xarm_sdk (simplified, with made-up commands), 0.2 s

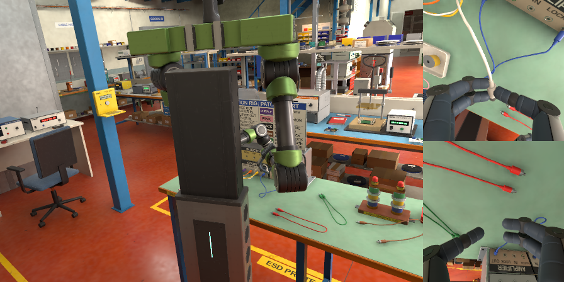R 302 -240 110, 28 0 -96, 0 100 0, 27, tips 0 -23 130, 12 21 130, -12 21 130. L 432 -117 137, -1 11 -99, 6 -99 -11, 4, tips 0 9 126, 12 -13 130, -12 -12 131. Base. Camera -1006 -353 838, 88 33 -33, 32 -94 -9
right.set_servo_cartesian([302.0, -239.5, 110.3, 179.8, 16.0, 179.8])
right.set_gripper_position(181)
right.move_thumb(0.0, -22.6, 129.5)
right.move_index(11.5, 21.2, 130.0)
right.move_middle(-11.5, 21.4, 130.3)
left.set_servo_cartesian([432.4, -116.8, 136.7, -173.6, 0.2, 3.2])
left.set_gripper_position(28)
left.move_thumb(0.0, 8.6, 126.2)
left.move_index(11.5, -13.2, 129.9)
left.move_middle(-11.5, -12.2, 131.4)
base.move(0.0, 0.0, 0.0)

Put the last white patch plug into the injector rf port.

right.set_servo_cartesian([301.7, -239.3, 110.4, 179.8, 16.1, 179.8])
right.set_gripper_position(179)
right.move_thumb(0.0, -22.4, 129.4)
right.move_index(11.5, 22.0, 130.4)
right.move_middle(-11.5, 21.6, 130.5)
left.set_servo_cartesian([443.0, -101.9, 156.2, -167.6, -4.1, -17.0])
left.set_gripper_position(0)
left.move_thumb(0.0, -4.5, 118.1)
left.move_index(11.5, -1.2, 122.9)
left.move_middle(-11.5, 1.8, 122.3)
